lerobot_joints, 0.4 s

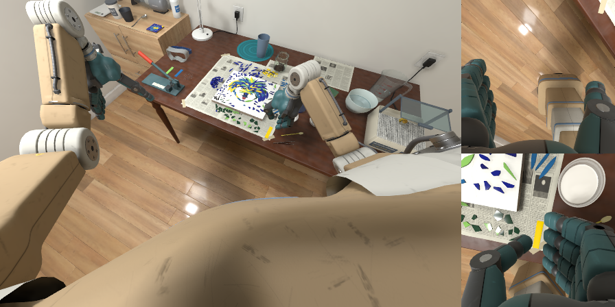R joints 10 32 105 32 -101 137, 480 -387 111, 18 -1 -98, -58 -81 -9, 18, tips 0 -24 180, 43 20 183, 14 20 183, -14 20 183, -43 20 183. L joints 54 16 64 18 -116 100, 653 241 243, 0 0 -100, 0 -100 0, 156, tips 0 97 180, 43 -93 183, 14 -93 183, -14 -93 183, -43 -93 183. Torso joints 575. Camera 82 -21 702, 42 -14 -90, -31 -95 0
{"right_j1.pos": 10.4, "right_j2.pos": 32.2, "right_j3.pos": 104.7, "right_j4.pos": 31.7, "right_j5.pos": -101.4, "right_j6.pos": 136.8, "right_grip.pos": 11, "right_thumb_x.pos": 0.0, "right_thumb_y.pos": -23.6, "right_thumb_z.pos": 180.4, "right_index_x.pos": 42.7, "right_index_y.pos": 20.0, "right_index_z.pos": 183.1, "right_middle_x.pos": 14.2, "right_middle_y.pos": 20.0, "right_middle_z.pos": 183.1, "right_ring_x.pos": -14.2, "right_ring_y.pos": 20.0, "right_ring_z.pos": 183.1, "right_little_x.pos": -42.7, "right_little_y.pos": 20.0, "right_little_z.pos": 183.1, "left_j1.pos": 54.0, "left_j2.pos": 15.5, "left_j3.pos": 64.1, "left_j4.pos": 17.9, "left_j5.pos": -115.8, "left_j6.pos": 99.7, "left_grip.pos": 100, "left_thumb_x.pos": 0.0, "left_thumb_y.pos": 96.6, "left_thumb_z.pos": 180.2, "left_index_x.pos": 42.7, "left_index_y.pos": -93.4, "left_index_z.pos": 183.4, "left_middle_x.pos": 14.2, "left_middle_y.pos": -93.4, "left_middle_z.pos": 183.4, "left_ring_x.pos": -14.2, "left_ring_y.pos": -93.4, "left_ring_z.pos": 183.4, "left_little_x.pos": -42.7, "left_little_y.pos": -93.4, "left_little_z.pos": 183.4, "t1.pos": 575.0}

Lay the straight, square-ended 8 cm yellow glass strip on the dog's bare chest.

{"right_j1.pos": 14.6, "right_j2.pos": 30.6, "right_j3.pos": 100.8, "right_j4.pos": 32.5, "right_j5.pos": -110.1, "right_j6.pos": 143.7, "right_grip.pos": 11, "right_thumb_x.pos": 0.0, "right_thumb_y.pos": -23.1, "right_thumb_z.pos": 180.2, "right_index_x.pos": 42.7, "right_index_y.pos": 20.1, "right_index_z.pos": 183.0, "right_middle_x.pos": 14.2, "right_middle_y.pos": 20.1, "right_middle_z.pos": 183.0, "right_ring_x.pos": -14.2, "right_ring_y.pos": 20.1, "right_ring_z.pos": 183.0, "right_little_x.pos": -42.7, "right_little_y.pos": 20.1, "right_little_z.pos": 183.0, "left_j1.pos": 54.0, "left_j2.pos": 15.5, "left_j3.pos": 64.1, "left_j4.pos": 18.0, "left_j5.pos": -115.9, "left_j6.pos": 99.7, "left_grip.pos": 100, "left_thumb_x.pos": 0.0, "left_thumb_y.pos": 96.6, "left_thumb_z.pos": 180.2, "left_index_x.pos": 42.7, "left_index_y.pos": -93.4, "left_index_z.pos": 183.4, "left_middle_x.pos": 14.2, "left_middle_y.pos": -93.4, "left_middle_z.pos": 183.4, "left_ring_x.pos": -14.2, "left_ring_y.pos": -93.4, "left_ring_z.pos": 183.4, "left_little_x.pos": -42.7, "left_little_y.pos": -93.4, "left_little_z.pos": 183.4, "t1.pos": 574.9}
